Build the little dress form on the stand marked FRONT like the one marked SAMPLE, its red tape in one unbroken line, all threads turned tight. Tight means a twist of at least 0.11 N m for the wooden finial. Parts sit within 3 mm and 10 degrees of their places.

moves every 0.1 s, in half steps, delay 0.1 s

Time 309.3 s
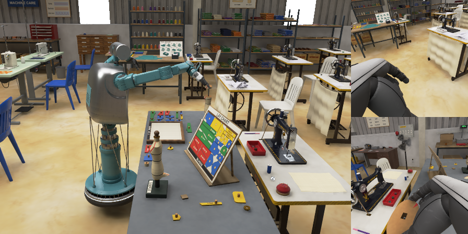C519 R561637814571570498500497400055t515499624i515593627m506545563e482607785 L414633971556583498496500400059t516504624i515402625m507456574e330637965

R500524500
R500538500
R500548500
R500548500
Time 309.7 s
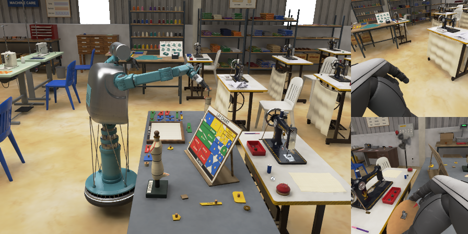C519 R561642814571570498500497400055t515499625i515593627m506545563e483610785 L414633971556583498496500400059t516504624i515402625m507456574e330637965

R500544500
R498532499
R498520499t501509501i500495501e502502501
R500510500t500503500i500499500
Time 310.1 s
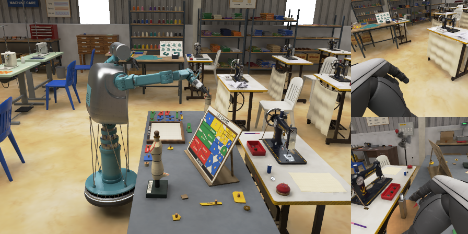C519 R561651814571570498500497400055t515499625i515594627m506545563e484615784 L414633971556583498496500400059t516504624i515402625m507456574e330637965

Rt500499500i500501500
hold
hold
Lm499500501
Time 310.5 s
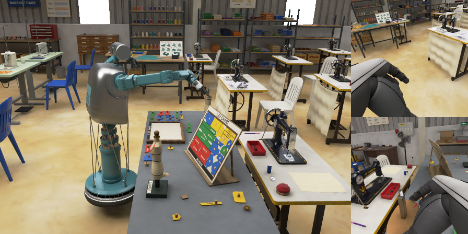C519 R561653814571570498500497400058t515497624i515595627m506545563e484614785 L414633971556583498496500400059t516504624i515402625m507456574e330637965

Lt500502500i503498500m499499512
Lt500505499i506495500m498491532
Lt500507499i507493499m499462546
Lt500507499i506494499m501441537
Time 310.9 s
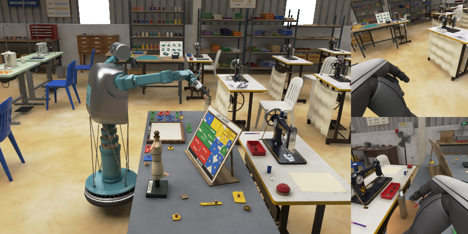C519 R561653814571570498500497400058t515497624i515595627m506545563e484614785 L414633971556583498496500400063t515506624i518400625m506456589e330637965

Lm502456518
Lm502475502
Lm501489499
hold
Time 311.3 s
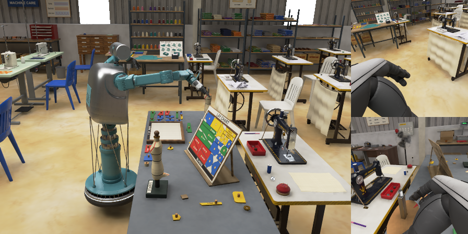C519 R561653814571570498500497400058t515497624i515595627m506545563e484614785 L414633971556583498496500400096t515512623i524394624m506401626e330637965

Lm500496500
Rt500501501
R496496499 L497500497500502500500
R487486500t500501500 L494498492500508503500
